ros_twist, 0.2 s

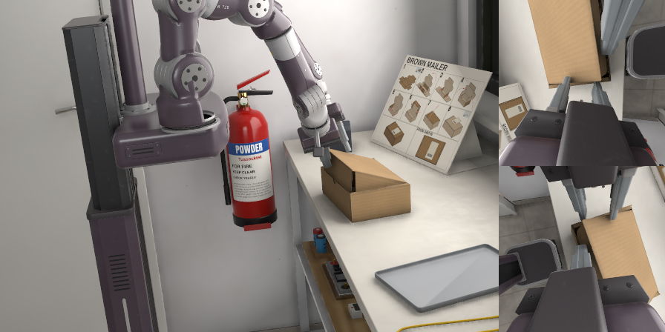R 395 34 110, 23 47 -85, 97 -9 21, 0. L 442 104 109, 23 -36 -90, -91 25 -34, 43. Base. Camera 56 -1713 676, 8 95 -30, 99 -11 -10

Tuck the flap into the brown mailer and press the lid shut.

right_twist: {linear: {x: -0.009, y: 0.002, z: -0.025}, angular: {x: 0.00, y: 0.00, z: 0.00}}
right_gripper: {position: 0.000}
left_twist: {linear: {x: -0.008, y: -0.001, z: -0.021}, angular: {x: 0.00, y: 0.00, z: 0.00}}
left_gripper: {position: 0.042}
cmd_vel: {linear: {x: 0.000, y: 0.000}, angular: {z: 0.00}}
